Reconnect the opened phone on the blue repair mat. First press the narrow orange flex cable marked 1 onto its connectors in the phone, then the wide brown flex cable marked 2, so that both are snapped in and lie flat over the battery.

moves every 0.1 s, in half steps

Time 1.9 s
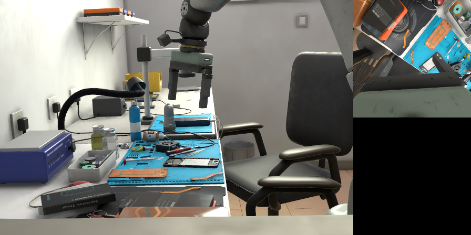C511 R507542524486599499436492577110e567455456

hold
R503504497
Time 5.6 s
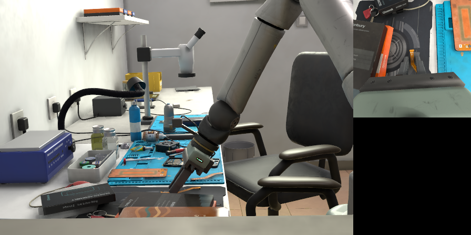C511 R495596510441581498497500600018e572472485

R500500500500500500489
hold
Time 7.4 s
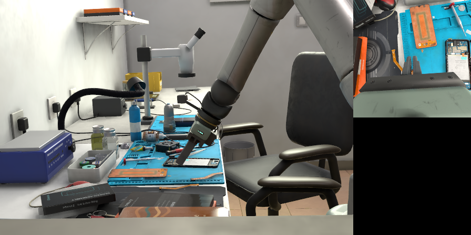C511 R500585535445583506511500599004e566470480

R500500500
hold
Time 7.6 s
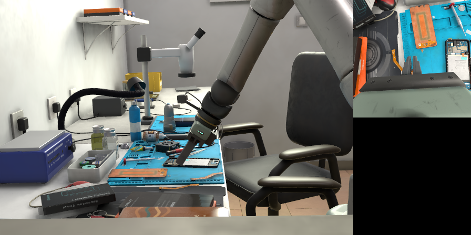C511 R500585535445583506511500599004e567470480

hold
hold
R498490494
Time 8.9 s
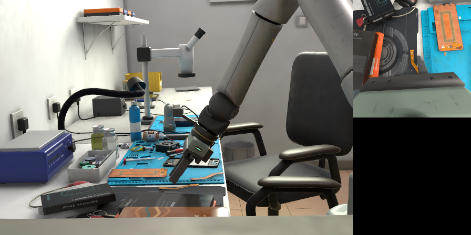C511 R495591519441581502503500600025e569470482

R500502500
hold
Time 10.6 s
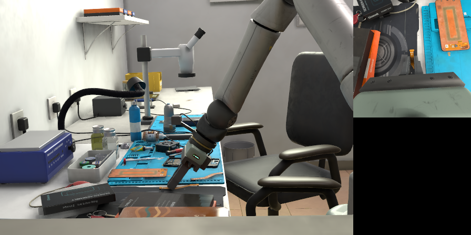C511 R494596519441581501503500600009e569474486

hold
R500498500
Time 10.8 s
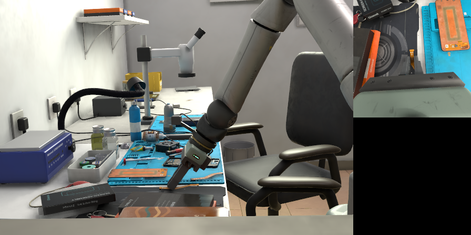C511 R494596519441581501503500600010e569474486

R500486500
R501472502
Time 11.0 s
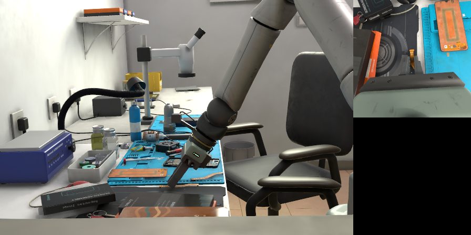C511 R494594519441581501503500600010e569473485

R503454518499504498500
R511444543499506498500
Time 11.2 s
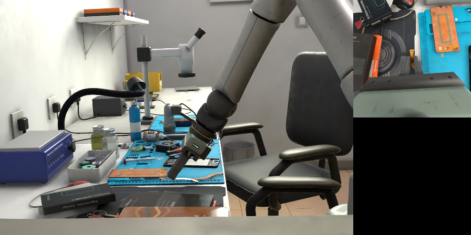C511 R495588522441581502504500600010e568470481

R519462567499510498500
R527488592501514496500
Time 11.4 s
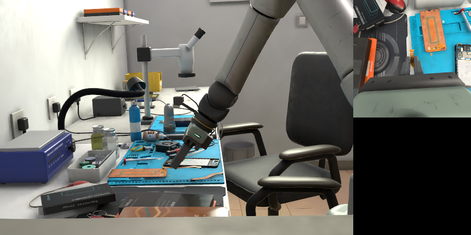C511 R497585530442582505509500600010e567468479

R528502602500516494500
R528502602498516494500
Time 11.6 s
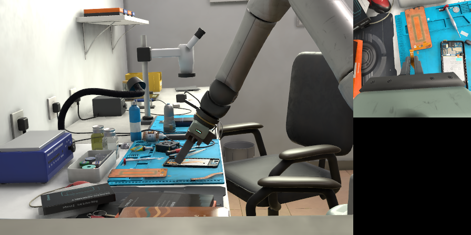C511 R500585542445583508515500599010e565471481

R528500602499514496500
R527500600501510497500
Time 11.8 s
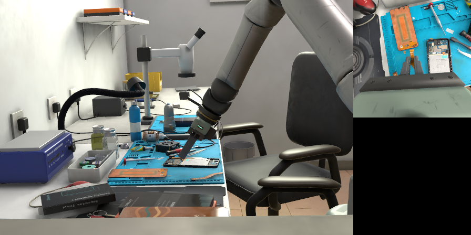C511 R503585553446584510519500598010e563475484

R527504592501506497500
R525512580e504544541
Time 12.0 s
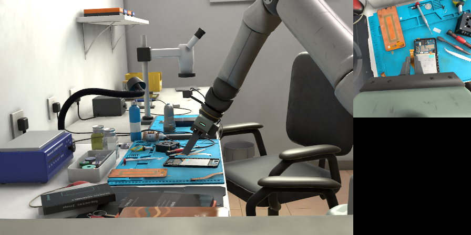C511 R506586563447584511521500598010e562479489

R515520554
R508526525
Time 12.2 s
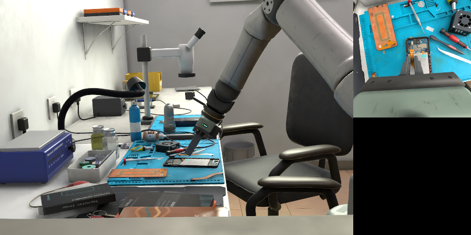C511 R507588568447584511521500598010e562484493

R500520508
R501514502
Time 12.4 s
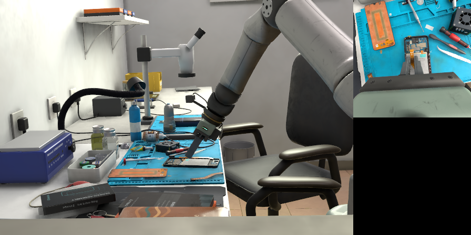C511 R507590569447584511521500598010e562486494

R500506500
hold
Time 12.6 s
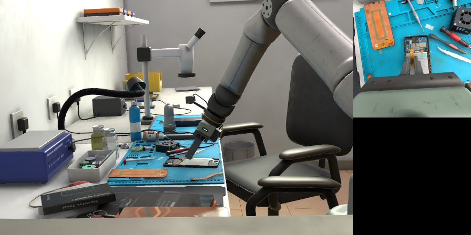C511 R507591569447584511521500598010e562486494

hold
hold
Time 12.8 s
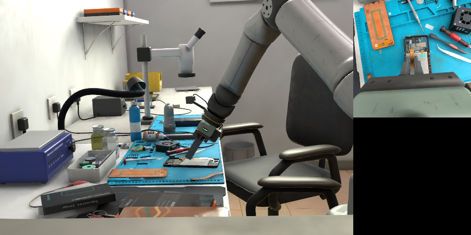C511 R507591569447584512521500598010e563486494

hold
R500506500
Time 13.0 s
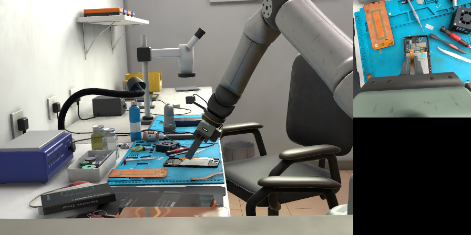C511 R507591569447584512521500598010e562486494

R500512500
R501514502
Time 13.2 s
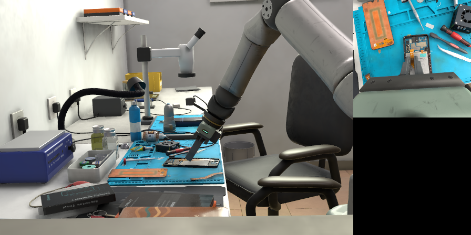C511 R507593569447584512521500598010e562487495

R500512500
R500508500
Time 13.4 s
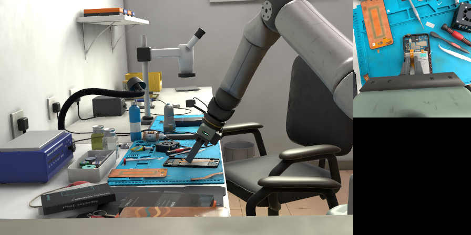C511 R507594569447584511521500598010e562488496

R500504500
hold
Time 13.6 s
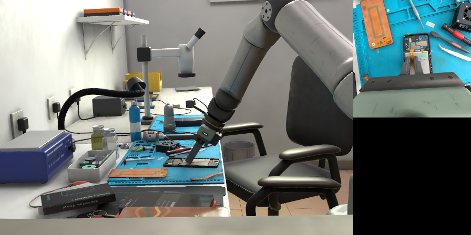C511 R507594569447584511521500598010e562488496

R500500500500502500508
hold
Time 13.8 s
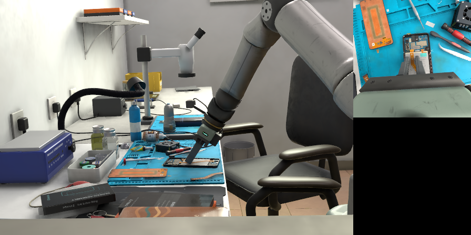C511 R507594569447584512522500598018e562488496

R500500500500500500500
hold
hold
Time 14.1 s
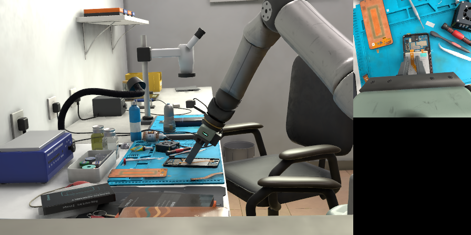C511 R507594569447584512522500598018e562488496

R500494500
R503488501
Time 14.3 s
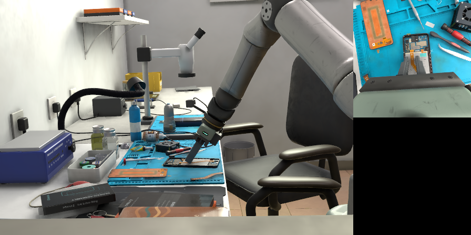C511 R507593569447584512522500598018e562488495

R512490505501500502500
R522494510502500506482
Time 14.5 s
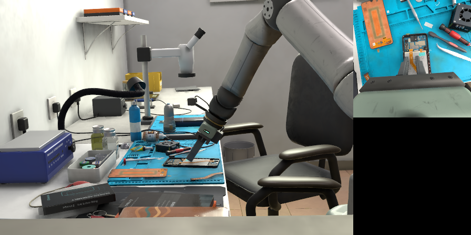C511 R509592570446584512522500598018e563487495

R522500510
R514502506
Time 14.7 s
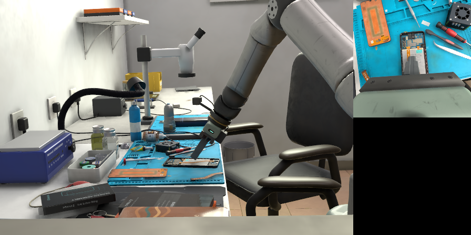C511 R511592571445583513522500598000e566487496

R507504502
hold
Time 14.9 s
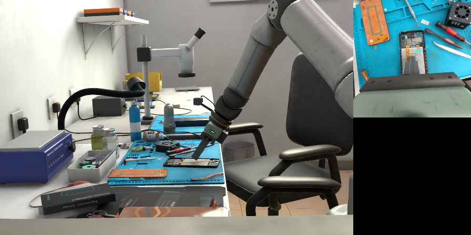C511 R512593571445583512522500598000e566487497

hold
hold
hold
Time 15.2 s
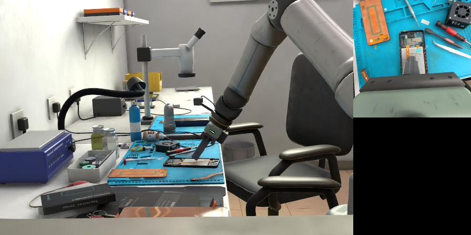C511 R512593571445583512522500598000e566487497

R500504500
R500506500
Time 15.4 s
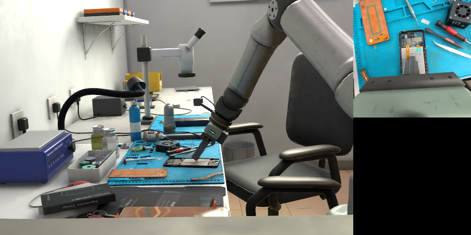C511 R512593571445583512522500598000e566487497

R500508500
R500510500
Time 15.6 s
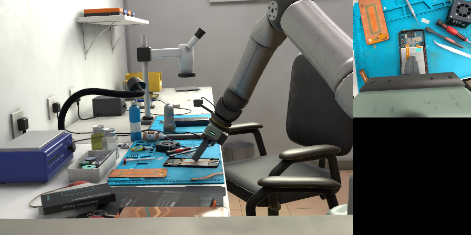C511 R512594571445583513522500598000e566488497

R500520500
R500534500
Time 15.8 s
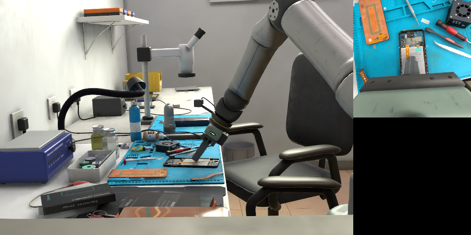C511 R512594571444582513522499598000e567488497

R499542498
R499546498
